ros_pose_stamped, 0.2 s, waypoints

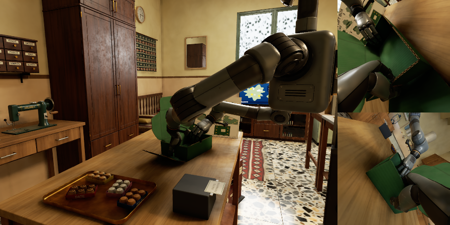R 586 -169 36, 41 22 -89, -5 98 22, 3, tips 17 47 121, 25 66 124, 6 67 124, -15 69 121. L 596 81 26, 31 26 -92, -21 96 20, 21, tips 22 -36 124, 24 -48 115, 6 -99 124, -16 -81 121. Camera -71 909 400, 62 -77 -15, -78 -63 -1
right_pose: {position: {x: 0.5864, y: -0.1694, z: 0.0358}, orientation: {x: 0.000, y: 0.972, z: 0.111, w: 0.209}}
right_gripper: {position: 0.0035}
right_thumb: {thumb_x: 0.0167, thumb_y: 0.0468, thumb_z: 0.1207}
right_index: {index_x: 0.0253, index_y: 0.0663, index_z: 0.1237}
right_middle: {middle_x: 0.0056, middle_y: 0.0673, middle_z: 0.1242}
right_ring: {ring_x: -0.0145, ring_y: 0.0688, ring_z: 0.1212}
left_pose: {position: {x: 0.5955, y: 0.0807, z: 0.0256}, orientation: {x: -0.090, y: 0.974, z: 0.117, w: 0.170}}
left_gripper: {position: 0.0212}
left_thumb: {thumb_x: 0.0215, thumb_y: -0.0358, thumb_z: 0.1241}
left_index: {index_x: 0.0238, index_y: -0.0480, index_z: 0.1150}
left_middle: {middle_x: 0.0056, middle_y: -0.0989, middle_z: 0.1237}
left_ring: {ring_x: -0.0157, ring_y: -0.0813, ring_z: 0.1211}

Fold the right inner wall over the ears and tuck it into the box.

right_pose: {position: {x: 0.5864, y: -0.1693, z: 0.0338}, orientation: {x: 0.003, y: 0.969, z: 0.094, w: 0.230}}
right_gripper: {position: 0.0000}
right_thumb: {thumb_x: 0.0214, thumb_y: 0.0723, thumb_z: 0.1063}
right_index: {index_x: 0.0246, index_y: 0.0526, index_z: 0.1194}
right_middle: {middle_x: 0.0056, middle_y: 0.0580, middle_z: 0.1204}
right_ring: {ring_x: -0.0145, ring_y: 0.0624, ring_z: 0.1194}
left_pose: {position: {x: 0.5935, y: 0.0823, z: 0.0154}, orientation: {x: -0.088, y: 0.974, z: 0.125, w: 0.165}}
left_gripper: {position: 0.0056}
left_thumb: {thumb_x: 0.0252, thumb_y: -0.0559, thumb_z: 0.1161}
left_index: {index_x: 0.0228, index_y: -0.0377, index_z: 0.1089}
left_middle: {middle_x: 0.0056, middle_y: -0.1100, middle_z: 0.1230}
left_ring: {ring_x: -0.0153, ring_y: -0.0811, ring_z: 0.1211}
